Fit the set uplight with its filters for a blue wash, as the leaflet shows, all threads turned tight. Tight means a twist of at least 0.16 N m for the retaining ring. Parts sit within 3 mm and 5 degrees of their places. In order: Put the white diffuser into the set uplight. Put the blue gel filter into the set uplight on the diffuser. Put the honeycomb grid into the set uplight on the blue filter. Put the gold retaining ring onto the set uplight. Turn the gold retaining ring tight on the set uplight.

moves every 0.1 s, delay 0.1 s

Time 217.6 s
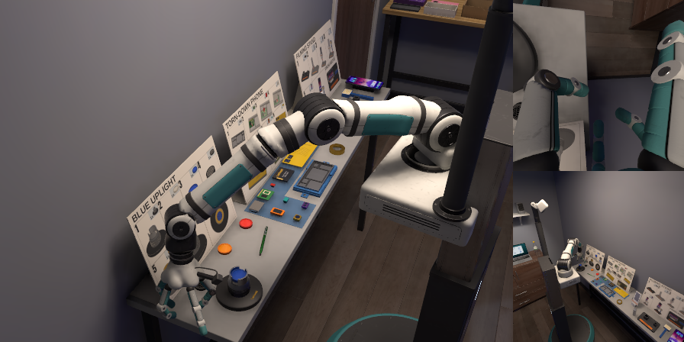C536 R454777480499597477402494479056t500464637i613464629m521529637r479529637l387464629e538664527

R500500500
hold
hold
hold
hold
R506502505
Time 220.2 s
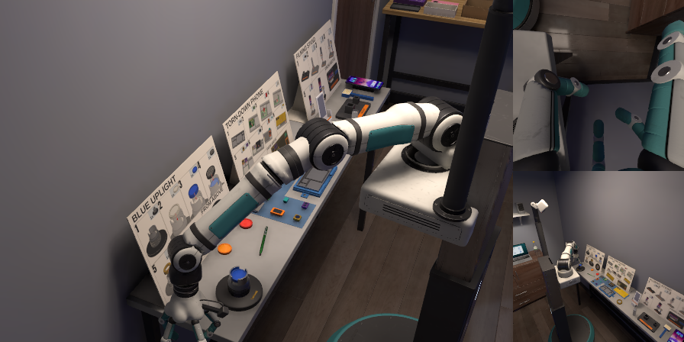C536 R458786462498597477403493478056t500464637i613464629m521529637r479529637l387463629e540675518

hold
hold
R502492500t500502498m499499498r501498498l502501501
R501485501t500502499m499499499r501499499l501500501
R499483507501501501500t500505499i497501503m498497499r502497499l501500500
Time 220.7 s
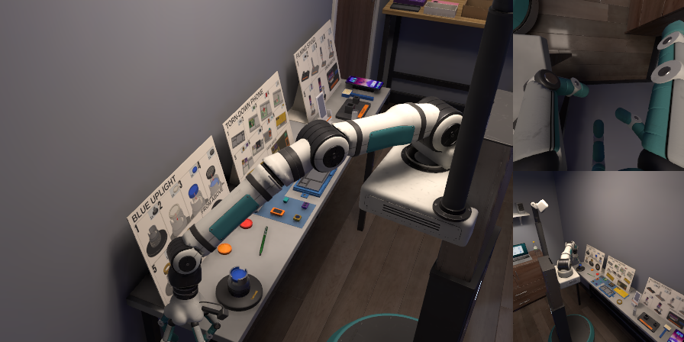C536 R459784461498597477403493478054t500465636i613464629m521528637r479529636l390464631e540676517

R498486516505502501500t500507497i494502505m497495498r504495498l506502505
R496489523508504502500t500499499i500500499m500500498r500499498l499500499
R494493528510506503500t500497501i502499498m500501500r499500500
R495494527510505503500t500499500i501499499m499500499r500499499l499500499
R498496524509504502500t500499500i502499498m501501500r499501500l498499498
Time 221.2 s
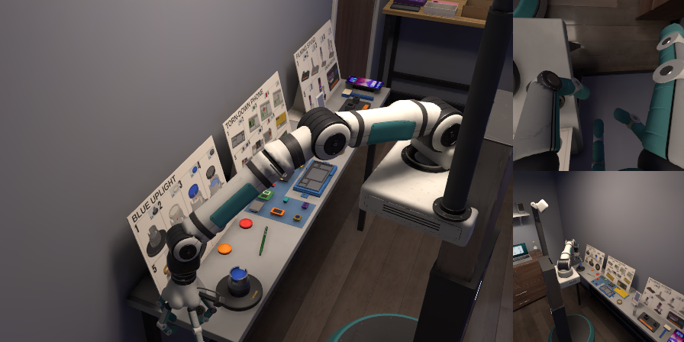C536 R455778472494599490402492484050t500466635i612464630m519527635r481526635l389464631e540668519

R504498522506502499500t500500499
R511502522504499497500m501501500
R513507524503498496500
R512509525502499496500
R508508520502500497500
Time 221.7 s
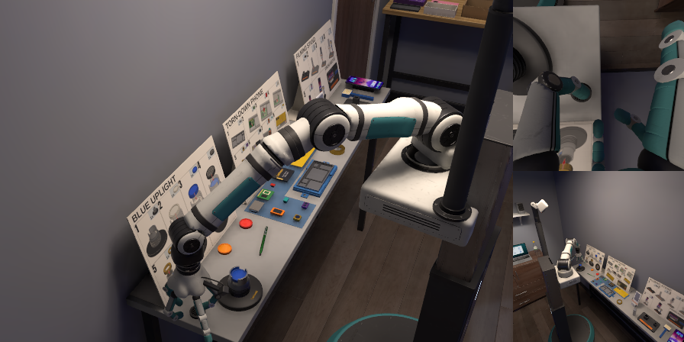C536 R459780485498600499401497484051t500467634i612463629m520527635r480527635l388463629e540664522

R505505514501500498500
R503503507
R502500502
hold
hold
hold
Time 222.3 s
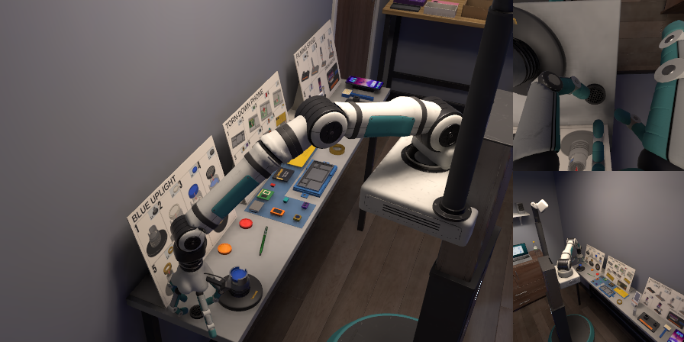C536 R460783490500600500401500484051t500466634i613463629m520527635r480527635l388463629e539664524

R502507500
R502515499
R502519499
R502518499
R502514500
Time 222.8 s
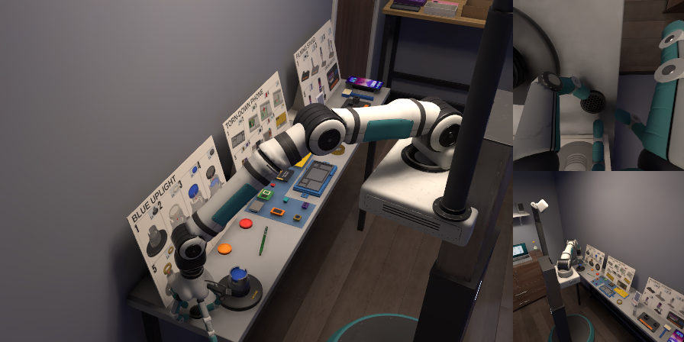C536 R461790490500600500401500484051t500466635i613463629m520527635r480527635l388463629e538668523

R502508500
R502503501
R502502501
Rr500501500
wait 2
Rt500504499m498497499r502497499
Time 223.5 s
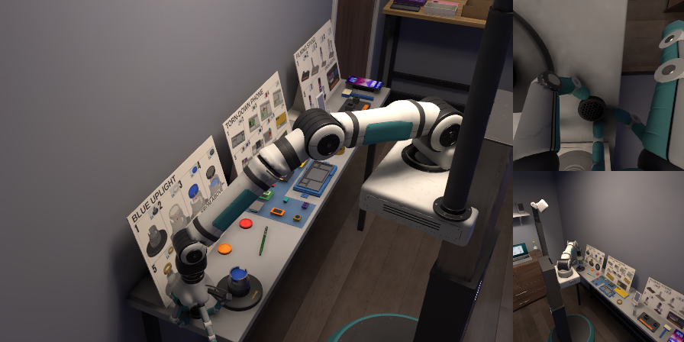C536 R461793489500600500401500484051t500467634i613463629m519527634r480527634l388463629e538671523

Rt500505499m497496499r503496499
hold
Rm498497500r503497500
Rt500498500i500500501m499499499r501499499
Rt500499500i498501503r501498499l504502503
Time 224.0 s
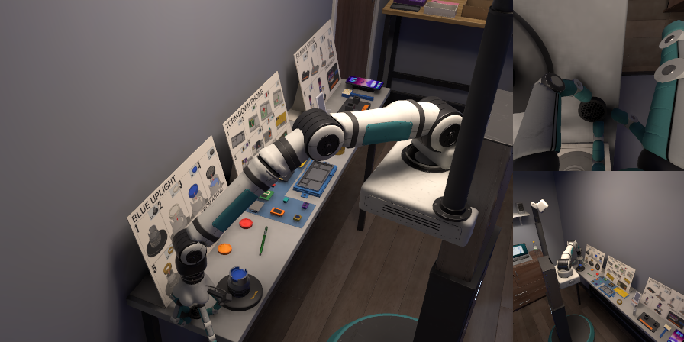C536 R461793489500600500401500484042t500471633i613463629m516523633r483524633l388463629e538671523

Ri496501504m499499499r501498499l505502504
Rt500500499i494502505l505502504
hold
hold
R502498500l503501502
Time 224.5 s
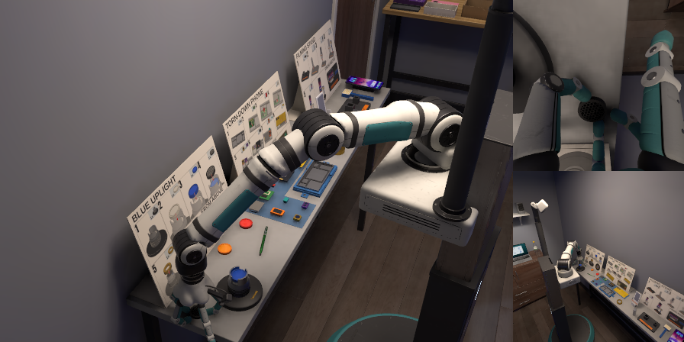C536 R461793489500600500401500484041t500469632i604466637m516522632r483523632l392465633e538672523

R502494500t500501500r500499500
R501487500i504499497l502501502
R501480500500499500500
R503473500500494500500r500498500l501500501
R505469499500489500500l503501502
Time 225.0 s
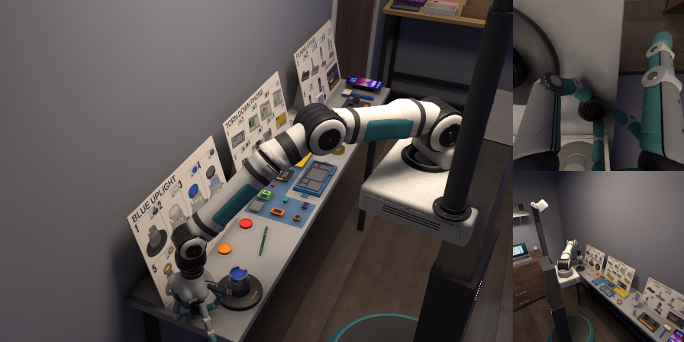C536 R461787489500600500402500482041t500470632i605466636m516522632r483523632l394466635e538668523

R507468500500486500500l503501503
R509471503500483500500
R509475505500482500500l502501502
R510478506500483500500r501498499
R511482507500483499500l501500500
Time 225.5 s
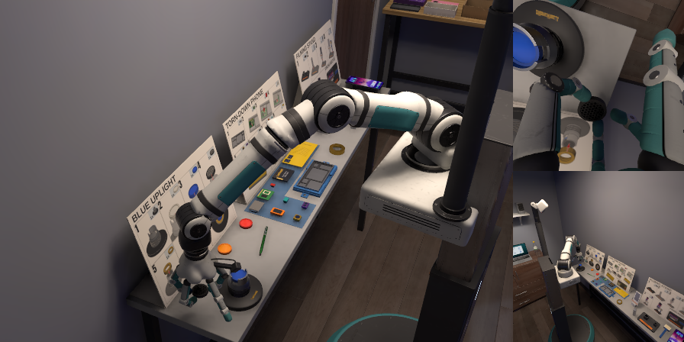C536 R464772490500600500411500454041t500470632i606466635m516522632r483523633l397467638e542654525

R512484509501482499500m500499500l501500500
R513486510501482500500
R513488510500483500500
R514491511500483499500
R515493512500483499500
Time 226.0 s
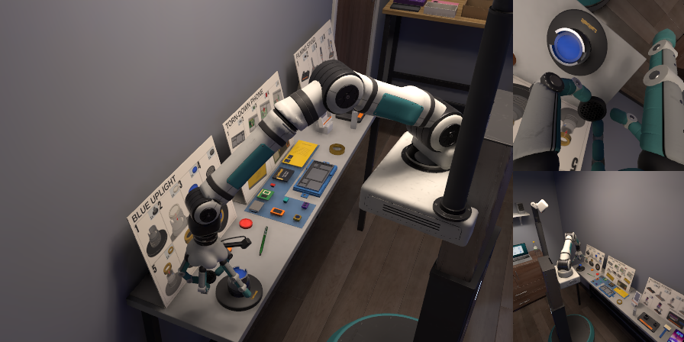C536 R471765495500600500432500427041t500470632i606466635m516521632r483523633l399467638e547643528

R516495512500483500500
R516497512500482500500
R517499512500482499500
R518501513500483499500
R519504514500483500500
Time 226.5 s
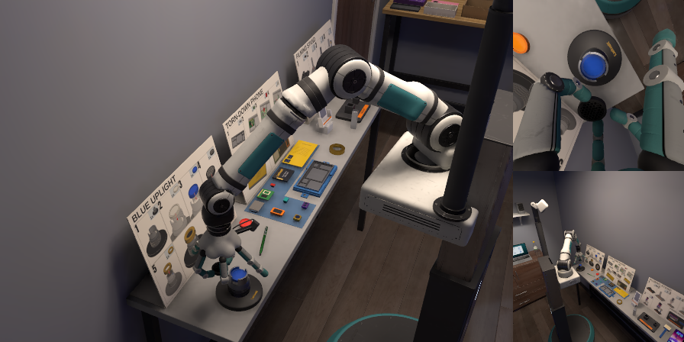C536 R479764502501600500460501408041t500470632i606466635m516521632r483523633l399467638e550635531

R519505513500484501500
R519506511500486500500
R518507509500489500500
R515507506500493501500
R512505504500496501500
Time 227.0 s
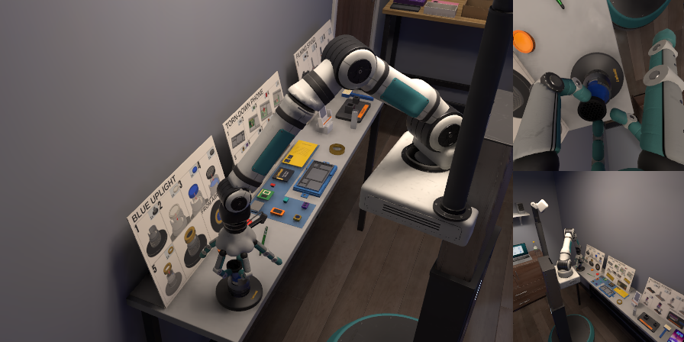C536 R489768508501600500486500401041t500469632i606466635m516521632r483523633l399467638e553630533

R507502502
R503500501
hold
hold
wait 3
R501504499
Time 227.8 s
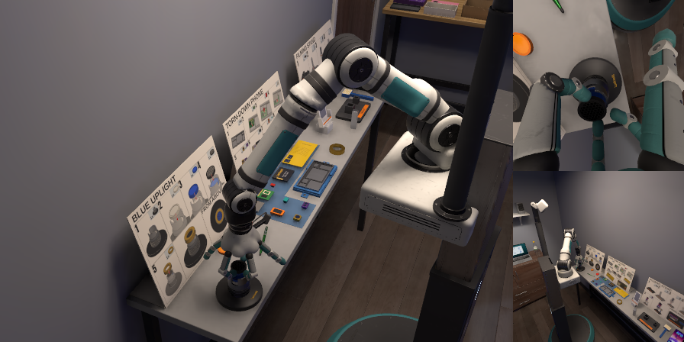C536 R491769509500600500488500401041t500470632i606466635m516521632r483523633l399467638e554630533

R501508498500501500500
R501509499
R501507500
R501506500
R501506500
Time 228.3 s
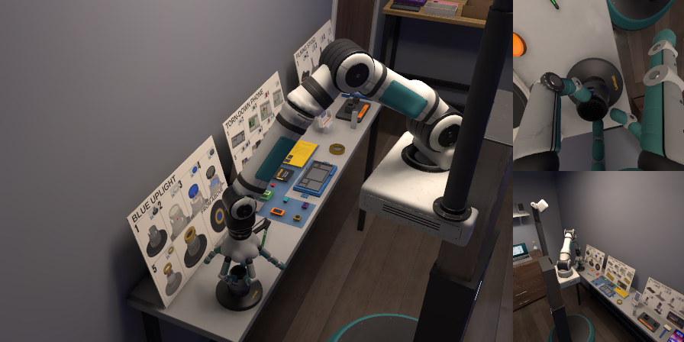C536 R490773508500600500487500401041t500469632i606466635m516521632r483523633l399467638e552632532

hold
hold
hold
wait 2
Rt500499502i499500501m501502502r499500501l500500501
Rt500488509i494502504m509513511r492511510l504501503
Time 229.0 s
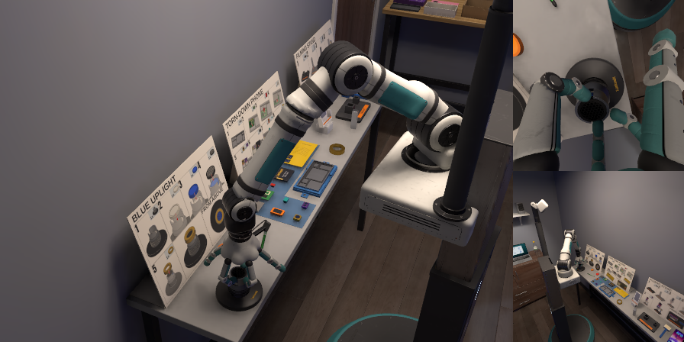C536 R490775508500600500487500401041t500469632i606466635m516521632r483522633l399467638e551633532

Rt500467516i487504508m523532517r478530516l510503506
Rt500453513i483505509m532545513r470542513l514505507
Rt500454505i485505507m529540504r473539504l512504506
hold
Rt500486498r492512497
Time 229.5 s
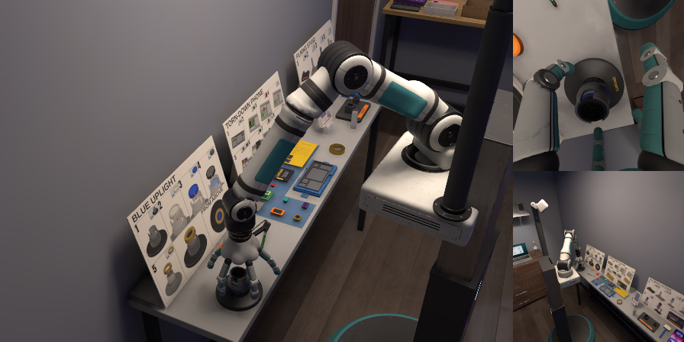C536 R490775508500600500487500401137t500424649i590471645m546563650r455561649l411471645e551633532

hold
hold
R501490500t500507500i495501501m498498500r502497500l504501500
R501481501t500510500i492502501m496495500r505494500l507502500
R501473502499500501500t500511500i490503501m494492500r506492500l509503500
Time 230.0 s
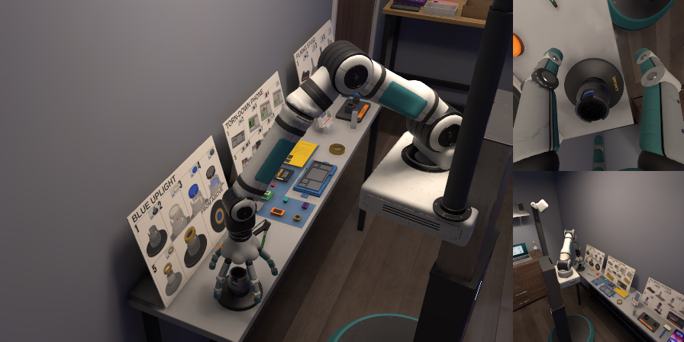C536 R490774508500600500487500401158t500411647i585473646m552572647r448572647l415473647e552632532

R500470505499500502500t500509499i490504499m494492499r506491499l510503499
R497472515498500507500t500507499i490503499m494492499r506491499l510503499
R493476525496500513500t500505500i491503500m494492500r506491500l510503500
R492481532496499516500t500505500i491503500m494491500r506491500l510503500
R493487535496499518500t500505500i490503500m494491500r507491500l511504500
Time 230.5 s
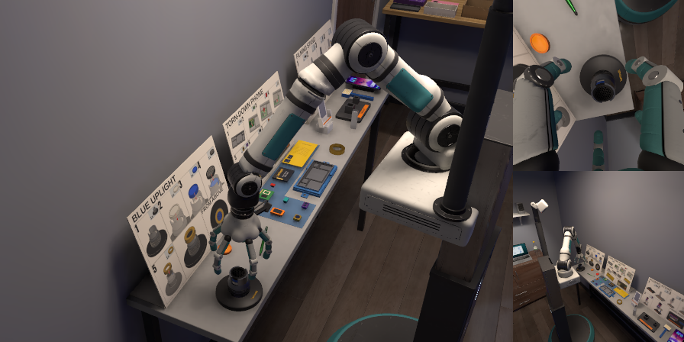C536 R488759514489599496487495401131t500426647i569477647m543560647r457558646l430477646e560621539

R494490535497499519500t500507500i489504500m494491500r507491500l511504500
R496491536499499519500t500507500i489504500m493491500r507491500l511504500
R498492537500500519500t500508500i489504500m493491500r507491500l511503500
R500492539501500519500t500508500i489504500m493490500r507490500l512503500
R502491545503500518500t500509500i489503500m493490500r507490500l512504500
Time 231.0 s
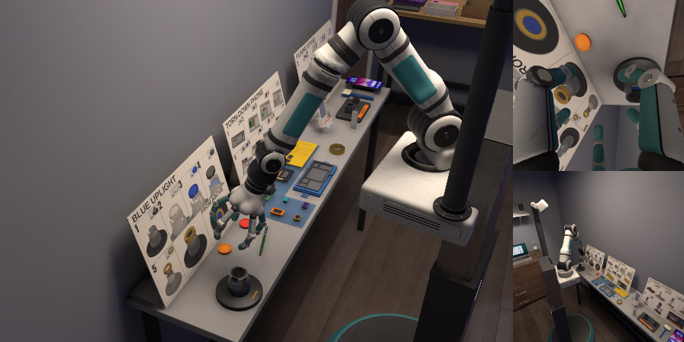C536 R484754533456589492492487401102t500436647i554483647m534547647r467545646l446483646e568613549

R505491551505501518500t500509500i495501500m497495500r503496500l505502500
R509493552507501516500t500509500i495501500m497496500r503496500l504502500
R511493552509502514500t500510500i496501500m498497500l503501500
R514494552510503511500t500501500i498501500m499498500r501499500l502500500
R516496552511503507500t500503499i494502499m496494499r504495499l507502499
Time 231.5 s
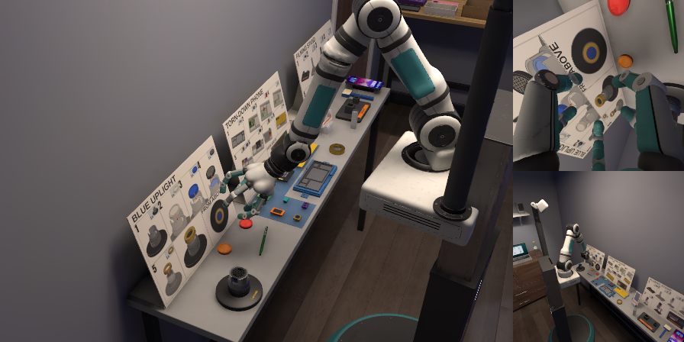C536 R486749560430572500495495400079t500450647i544486647m527538647r473537647l456486647e570611559

R517498551511503504500t500502500i499501500m499499500r501499500l501500500
R519499551511504502500t500505500
R520500550511504500500t500501500i499500500m499500500r500501500l499500500
R521501550511504499500t500503499i496501499m497496499r502497499l504501499
R521501550511504498500t500502500i501500500m501501500r499501500l499500500
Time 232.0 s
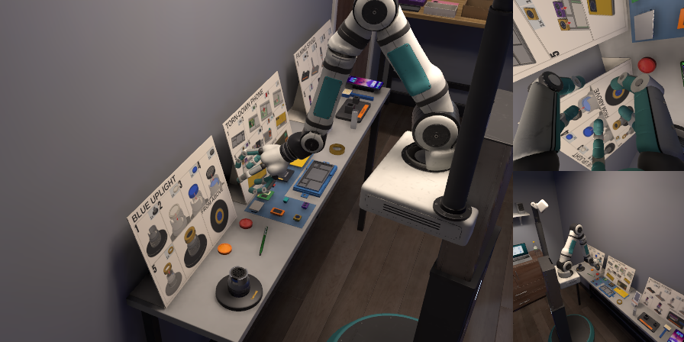C536 R495748588426565518489515402072t500454647i541487647m525535647r475535646l459486646e572611570

R522502549510504496500
R524503548510504495500
R525504548510504495500m501501500
R525506547509504493500
R526507547507504492500
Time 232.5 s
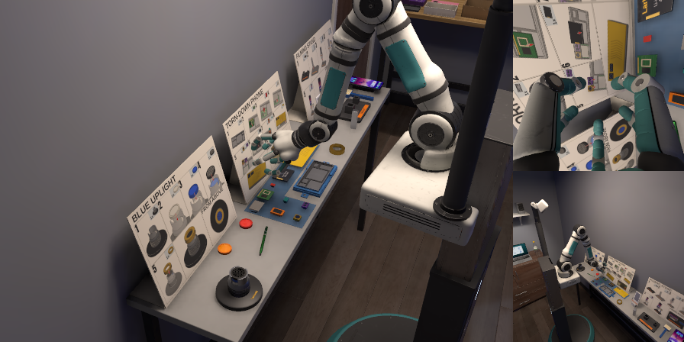C536 R507750616432565535485534407072t500456647i542487647m526536647r474535646l458487646e575611581

R527508546505504490500
R528510545504504488500
R529512543502503487500
R530513542499503486500
R532513541496503484500
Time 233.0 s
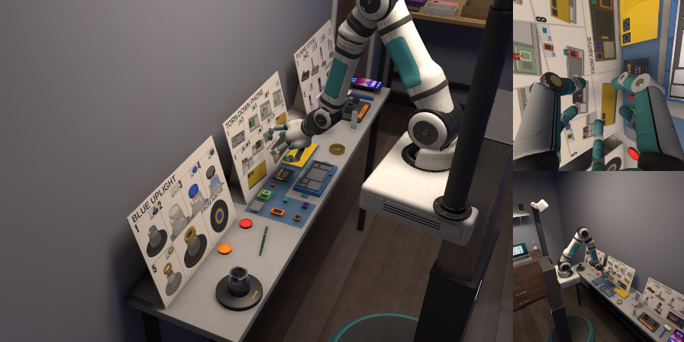C536 R522756641448573544488545412072t500456647i542487647m526535646r474535646l458486646e579613592

R534514538493502483500
R534514535491502484500
R534514533490502485500
R535514531488502486500
R537513530487502487500
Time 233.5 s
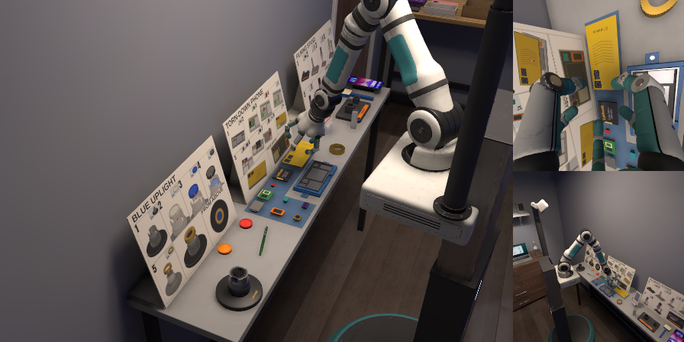C536 R541765662474590534497535406072t500456647i542487647m526535646r474535646l458486646e584617603

R540512531486501488500
R541513530486501489500
R541514528487502491500
R540514527488503493500
R534513525492504495500
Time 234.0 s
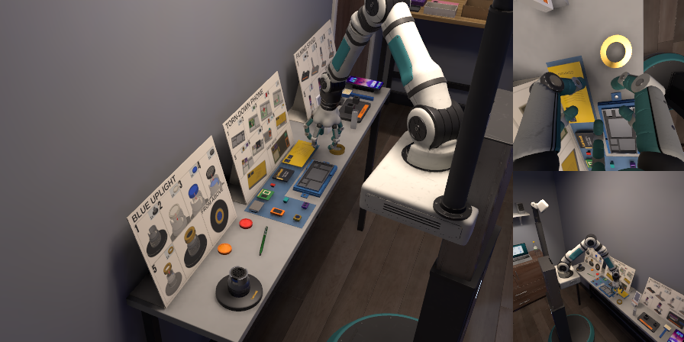C536 R563773677495599509499509400072t500456647i542487647m526535646r474535646l458486646e590627619

R528511522495504497500
R520508516498504499500
R513505510500503500500
R506502504
hold
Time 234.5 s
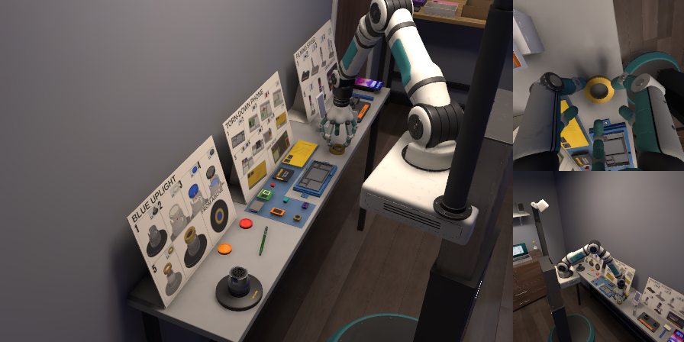C536 R576779688499600500492500400072t500456647i542487647m526535646r474535646l458486646e596636628

R500499499500500499500
hold
hold
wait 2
R500499498
R499499498
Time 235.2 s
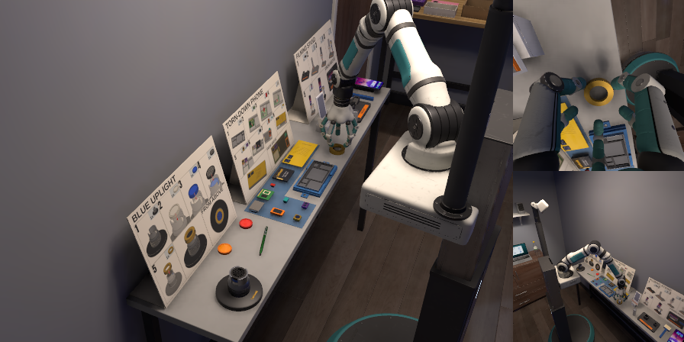C536 R577779688500600500492500400072t500456647i542487647m526535646r474535646l458486646e596636628

hold
hold
hold
R501506498
R500514498
